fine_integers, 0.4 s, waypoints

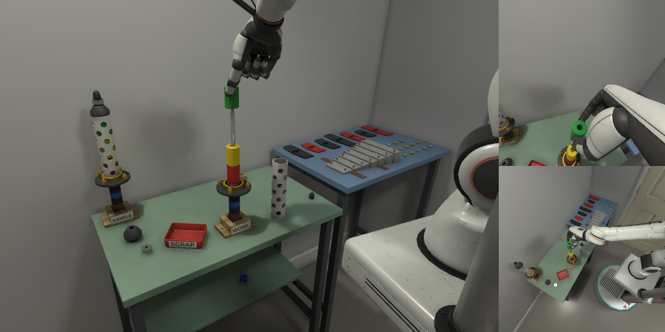R 575 273 1160, 19 35 -92, 88 -48 0, 18, tips 22 39 176, 22 93 178, 9 63 89, -14 60 80, -31 59 72. Base. Camera -230 553 1330, 84 -34 -42, -38 -93 0
57504,27326,115989,-24901,-14694,-5107,1769,2188,3898,17620,2186,9269,17773,916,6326,8898,-1397,6017,7987,-3108,5938,7232,0,0,0

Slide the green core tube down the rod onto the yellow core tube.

57473,27247,109299,-24740,-14822,-5123,251,2273,5270,17268,2367,7919,17427,916,6426,8898,-1497,6117,7887,-3056,5936,7218,-4,14,0
